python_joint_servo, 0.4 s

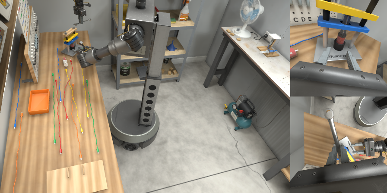R joints 112 36 -122 100 -69 14 -77, 539 -306 1076, 0 0 -100, -75 66 0, 13. L joints 57 -2 -120 75 33 -46 -107, 559 -161 894, 76 -55 -34, -59 -81 0, 50. Torso joints 839. Base. Camera 42 1392 2050, -6 -68 -73, -99 -4 12
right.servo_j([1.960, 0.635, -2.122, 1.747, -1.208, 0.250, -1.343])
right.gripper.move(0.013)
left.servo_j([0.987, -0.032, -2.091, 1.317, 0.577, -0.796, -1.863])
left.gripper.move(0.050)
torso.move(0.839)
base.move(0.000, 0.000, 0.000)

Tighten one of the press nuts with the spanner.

right.servo_j([1.961, 0.635, -2.122, 1.749, -1.209, 0.250, -1.341])
right.gripper.move(0.007)
left.servo_j([0.972, -0.112, -2.024, 1.109, 0.444, -0.685, -1.782])
